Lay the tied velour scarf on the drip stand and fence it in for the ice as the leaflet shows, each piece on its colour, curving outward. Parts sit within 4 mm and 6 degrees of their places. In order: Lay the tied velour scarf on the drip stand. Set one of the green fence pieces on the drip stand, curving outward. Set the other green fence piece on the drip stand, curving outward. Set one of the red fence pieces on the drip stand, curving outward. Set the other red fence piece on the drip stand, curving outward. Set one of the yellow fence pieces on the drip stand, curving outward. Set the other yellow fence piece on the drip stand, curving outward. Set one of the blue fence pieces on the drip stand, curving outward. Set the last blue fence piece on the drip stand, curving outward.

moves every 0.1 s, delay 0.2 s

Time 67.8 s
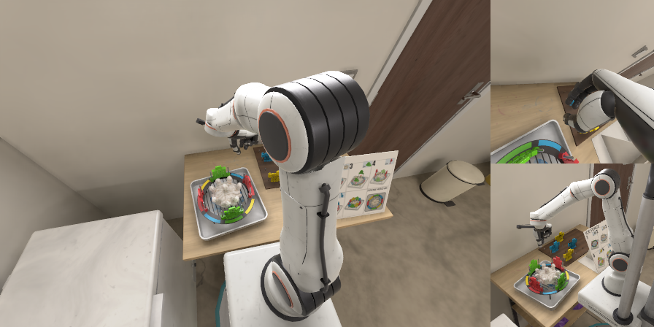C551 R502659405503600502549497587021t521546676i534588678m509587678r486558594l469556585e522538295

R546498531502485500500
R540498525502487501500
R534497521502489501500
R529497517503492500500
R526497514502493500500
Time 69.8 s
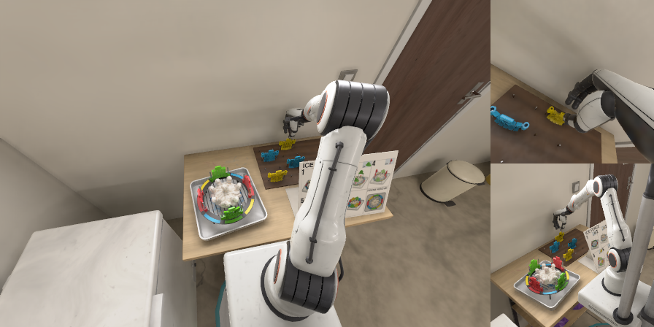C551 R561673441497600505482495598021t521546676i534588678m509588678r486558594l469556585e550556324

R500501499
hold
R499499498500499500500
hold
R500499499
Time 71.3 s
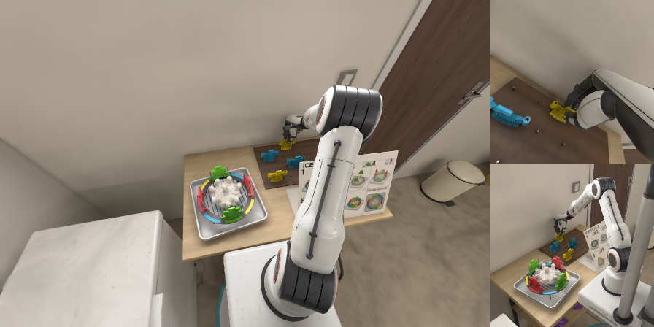C551 R562682442497600505481494598006t521552677i534578679m509580678r486558594l469556585e551559327

R500497499t500501499i499498499m500499500
R500490499t500507498i499496499m500499499r500500499l501500499
R499478499t501514496i499493498m500498498r500500496l501500496
R497462498500501500500t501518495i498491497m499494497
R493453495500503500500t502516495r500500496l501501496
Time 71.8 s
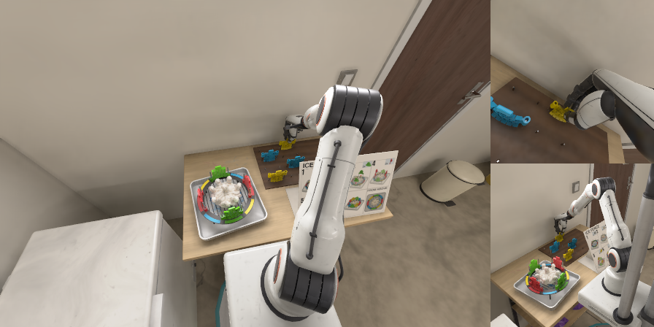C551 R562680441497600505482494598004t521552677i534576678m509578678r486558593l470556585e550557325

R489452492500506500500r500500496l501501496
R484459489500509500500r500500496
R480473486499511500500r500501496l500501497
R477486484499512500500r500501496l500501497
R479492485499512500500
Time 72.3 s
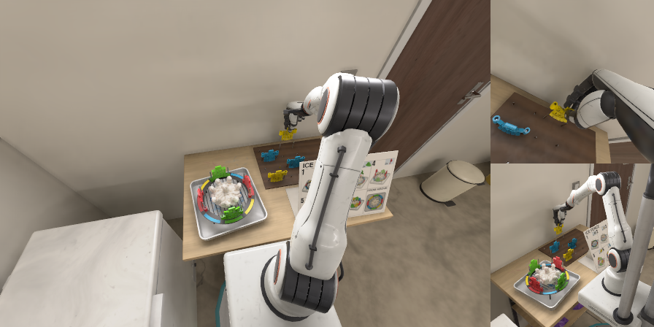C551 R556658438498600506493493600002t521554676i534576678m508578678r486557586l470557578e543546312

R480493486499511500500r499501496l500501497
R482493487499510499500
R483493488500509499500
R482492488500509500500m500493496r500502498l500501498
R482492487499509500500
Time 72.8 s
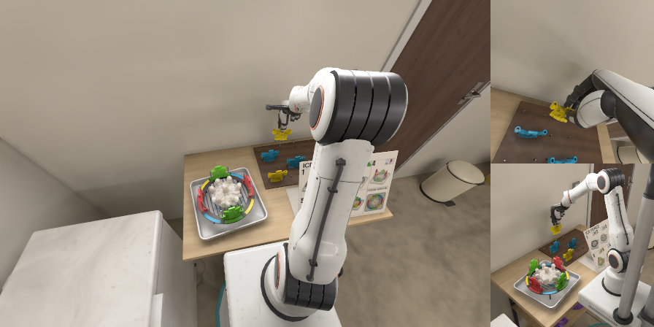C551 R546654431500600506514494599002t521554676i534576678m508578678r486559581l469559574e537541303

R481492486499510500500
R478493484499512500500
R473493481499515500500
R468492478499518500500
R462492474499522499500
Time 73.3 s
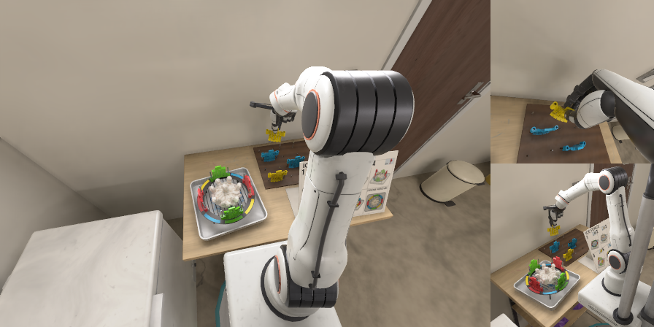C551 R536650423500600506534494594002t521554676i534576678m509578677r486560580l469559572e531538296

R456492469499526499500
R451494465499528500500
R448494463498530500500
R447495463497531500500
R446497462497531500500
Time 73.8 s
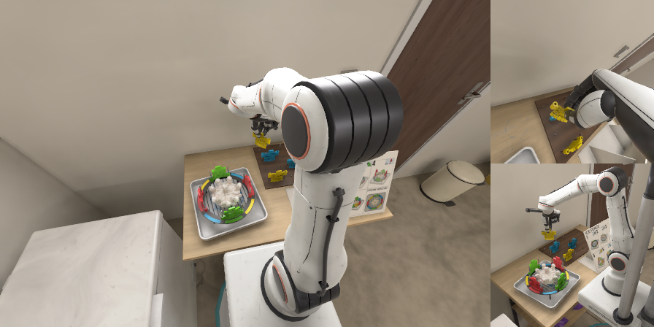C551 R513645408504600507573493568002t521554676i534576678m509578677r486560580l469559572e522537292

R447499462497531500500
R446500462497531501500
R446501462496531501500
R447501461496532501500
R448502461497531501500
